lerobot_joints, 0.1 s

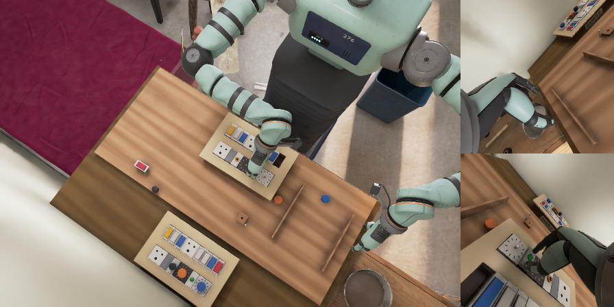R joints 78 30 -68 104 76 -112 122, 495 11 94, 0 0 -100, 100 0 0, 11, tips 13 22 104, 13 55 105, 5 37 62. L joints 69 92 -63 114 88 -64 65, 512 351 169, 0 0 -100, -100 1 0, 36, tips 13 -6 104, 13 -73 105, 5 -37 63. Torso joints 254. Base. Camera 708 57 1107, -20 -14 -97, -55 83 0
{"right_j1.pos": 77.9, "right_j2.pos": 29.5, "right_j3.pos": -68.3, "right_j4.pos": 103.9, "right_j5.pos": 75.7, "right_j6.pos": -111.6, "right_j7.pos": 122.3, "right_grip.pos": 14, "right_thumb_x.pos": 12.7, "right_thumb_y.pos": 21.9, "right_thumb_z.pos": 104.1, "right_index_x.pos": 12.8, "right_index_y.pos": 54.8, "right_index_z.pos": 105.2, "right_middle_x.pos": 5.3, "right_middle_y.pos": 36.8, "right_middle_z.pos": 62.1, "left_j1.pos": 69.2, "left_j2.pos": 92.4, "left_j3.pos": -62.9, "left_j4.pos": 113.6, "left_j5.pos": 88.1, "left_j6.pos": -64.1, "left_j7.pos": 65.4, "left_grip.pos": 45, "left_thumb_x.pos": 12.8, "left_thumb_y.pos": -5.7, "left_thumb_z.pos": 104.1, "left_index_x.pos": 12.7, "left_index_y.pos": -73.0, "left_index_z.pos": 104.9, "left_middle_x.pos": 5.4, "left_middle_y.pos": -36.5, "left_middle_z.pos": 62.5, "t1.pos": 254.1, "forward.pos": 0.0, "left.pos": 0.0, "turn_left.pos": 0.0}

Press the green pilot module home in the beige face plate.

{"right_j1.pos": 77.8, "right_j2.pos": 29.4, "right_j3.pos": -68.3, "right_j4.pos": 103.7, "right_j5.pos": 75.5, "right_j6.pos": -111.4, "right_j7.pos": 122.2, "right_grip.pos": 14, "right_thumb_x.pos": 12.6, "right_thumb_y.pos": 22.4, "right_thumb_z.pos": 104.1, "right_index_x.pos": 12.8, "right_index_y.pos": 56.4, "right_index_z.pos": 105.7, "right_middle_x.pos": 5.2, "right_middle_y.pos": 35.8, "right_middle_z.pos": 62.4, "left_j1.pos": 69.2, "left_j2.pos": 92.4, "left_j3.pos": -62.9, "left_j4.pos": 113.6, "left_j5.pos": 88.1, "left_j6.pos": -64.1, "left_j7.pos": 65.3, "left_grip.pos": 45, "left_thumb_x.pos": 13.0, "left_thumb_y.pos": -5.6, "left_thumb_z.pos": 104.1, "left_index_x.pos": 12.6, "left_index_y.pos": -73.1, "left_index_z.pos": 104.9, "left_middle_x.pos": 4.6, "left_middle_y.pos": -36.5, "left_middle_z.pos": 62.6, "t1.pos": 254.1, "forward.pos": 0.0, "left.pos": 0.1, "turn_left.pos": 0.0}
